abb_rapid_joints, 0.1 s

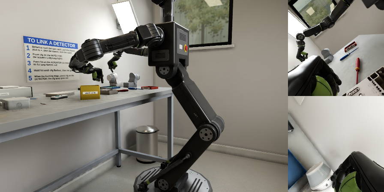R joints 82 33 -70 59 57 -66 12, 698 -286 1001, 3 -20 -98, 98 18 0, 0, tips 21 44 81, 17 48 124, 6 43 74, -10 40 66, -22 38 60. L joints 62 55 -74 85 144 -66 -90, 446 156 928, -6 -51 -86, 9 86 -51, 0, tips 21 -44 80, 18 -47 124, 6 -44 74, -10 -41 66, -22 -39 60. Torso joints 427. Base. Camera -474 1201 988, 49 -86 -12, -87 -49 -1
T_ROB_R: MoveAbsJ [82.0,33.0,-70.1,58.8,57.0,-65.8,11.8], vmax, fine, tool0;
T_ROB_R: g_MoveTo 0.0;
T_ROB_R: Set_thumb [21.4,44.1,80.6];
T_ROB_R: Set_index [17.4,47.6,124.5];
T_ROB_R: Set_middle [5.9,43.1,74.4];
T_ROB_R: Set_ring [-10.1,39.9,66.2];
T_ROB_R: Set_little [-22.2,38.3,60.1];
T_ROB_L: MoveAbsJ [61.8,54.6,-74.3,84.9,144.2,-65.5,-89.5], vmax, fine, tool0;
T_ROB_L: g_MoveTo 0.0;
T_ROB_L: Set_thumb [20.7,-44.1,80.2];
T_ROB_L: Set_index [17.6,-47.4,124.4];
T_ROB_L: Set_middle [5.9,-43.7,74.3];
T_ROB_L: Set_ring [-10.1,-40.6,66.2];
T_ROB_L: Set_little [-22.0,-38.7,59.7];
Set_torso [426.7];
Set_base [0.0,0.0,0.0];

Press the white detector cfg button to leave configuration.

T_ROB_R: MoveAbsJ [81.4,32.8,-70.1,58.1,56.8,-65.1,11.5], vmax, fine, tool0;
T_ROB_R: Set_thumb [21.4,44.2,80.7];
T_ROB_R: Set_index [17.7,47.3,124.4];
T_ROB_R: Set_middle [6.0,43.5,75.1];
T_ROB_R: Set_ring [-10.2,39.8,66.6];
T_ROB_R: Set_little [-22.1,38.3,60.2];
T_ROB_L: Set_thumb [20.7,-44.2,80.2];
T_ROB_L: Set_index [17.1,-47.6,124.3];
T_ROB_L: Set_middle [5.8,-43.8,75.0];
T_ROB_L: Set_little [-21.7,-38.8,59.8];
